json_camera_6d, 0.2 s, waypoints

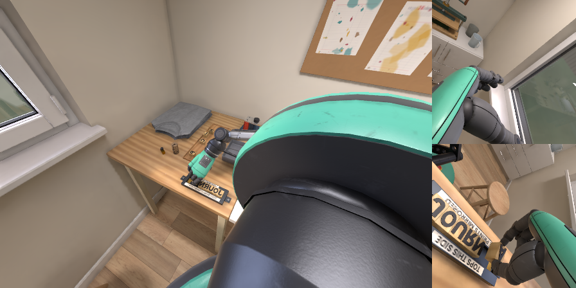R -81 144 645, -39 54 75, -45 60 -66, 14, tips 15 26 124, 16 66 125, 6 45 63, -10 42 56, -22 42 51. L -532 135 -195, -90 -11 43, 36 -72 59, 96, tips 15 12 123, 21 -106 124, 4 -106 125, -13 -107 122, -28 -104 102. Base. Head -52 42. Camera 607, 3 -73 -68
{"right": {"position": [-0.081, 0.144, 0.645], "rotation": [0.804, 0.594, -0.011, -0.452, 0.598, -0.662], "gripper": 0.014, "thumb": [0.015, 0.026, 0.124], "index": [0.016, 0.066, 0.125], "middle": [0.006, 0.045, 0.063], "ring": [-0.010, 0.042, 0.056], "little": [-0.022, 0.042, 0.051]}, "left": {"position": [-0.532, 0.135, -0.195], "rotation": [-0.246, -0.682, -0.689, 0.362, -0.723, 0.588], "gripper": 0.096, "thumb": [0.015, 0.012, 0.123], "index": [0.021, -0.106, 0.124], "middle": [0.004, -0.106, 0.125], "ring": [-0.013, -0.107, 0.122], "little": [-0.028, -0.104, 0.102]}, "base": [0.000, 0.000, 0.000], "head": [-0.915, 0.729]}

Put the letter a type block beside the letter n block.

{"right": {"position": [-0.078, 0.146, 0.650], "rotation": [0.797, 0.603, -0.021, -0.466, 0.593, -0.657], "gripper": 0.000, "thumb": [0.016, 0.038, 0.121], "index": [0.017, 0.054, 0.122], "middle": [0.006, 0.045, 0.063], "ring": [-0.010, 0.041, 0.057], "little": [-0.021, 0.042, 0.050]}, "left": {"position": [-0.532, 0.135, -0.195], "rotation": [-0.246, -0.682, -0.689, 0.362, -0.723, 0.588], "gripper": 0.096, "thumb": [0.015, 0.012, 0.123], "index": [0.021, -0.106, 0.124], "middle": [0.004, -0.106, 0.125], "ring": [-0.013, -0.107, 0.122], "little": [-0.028, -0.104, 0.102]}, "base": [0.000, 0.000, 0.000], "head": [-0.914, 0.729]}
